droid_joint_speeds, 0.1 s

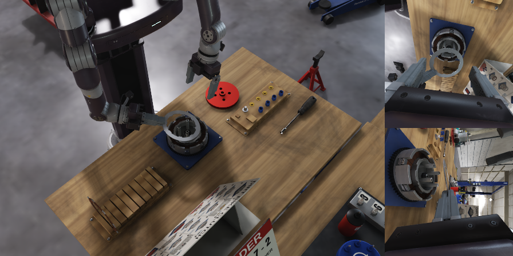R joints 17 48 83 56 -68 -79 78, 401 -82 1002, 59 77 -24, 8 24 97, 1. L joints -9 18 42 94 36 26 -103, 425 74 1110, 5 -27 -96, 98 19 0, 94. Torso joints 929. Base. Camera 1175 -439 2173, -48 30 -82, 56 83 -2

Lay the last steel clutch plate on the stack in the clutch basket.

[-0.30, 0.94, -0.34, -0.55, 0.23, -0.19, 0.30, 1.00, 0.00, -0.01, 0.01, 0.01, 0.01, -0.01, -0.01, 0.00, 0.001, 0.000, 0.000, 0.00]
